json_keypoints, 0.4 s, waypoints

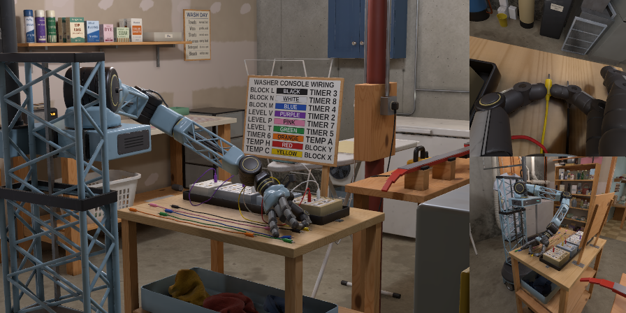R 541 -435 11, -15 -81 -57, -99 8 15, 4, tips 0 -13 158, 30 95 176, 0 14 162, -30 123 158. Base. Camera -1437 -1426 607, 83 53 -16, 53 -85 -1
{"arm": {"points": [558.9, -338.4, 78.9, 552.5, -436.4, 9.0, 529.1, -434.6, 12.6], "thumb": [0.0, -13.5, 158.2], "index": [30.3, 95.2, 176.3], "middle": [0.0, 13.6, 161.7], "ring": [-30.3, 122.8, 158.3]}, "base": [0.0, 0.0, 0.000]}

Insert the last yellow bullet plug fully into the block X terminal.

{"arm": {"points": [556.2, -339.0, 92.8, 547.6, -437.1, 23.4, 527.9, -435.3, 26.3], "thumb": [0.0, 7.9, 141.9], "index": [30.3, 94.4, 176.7], "middle": [0.0, -23.3, 131.7], "ring": [-30.3, 115.4, 164.2]}}
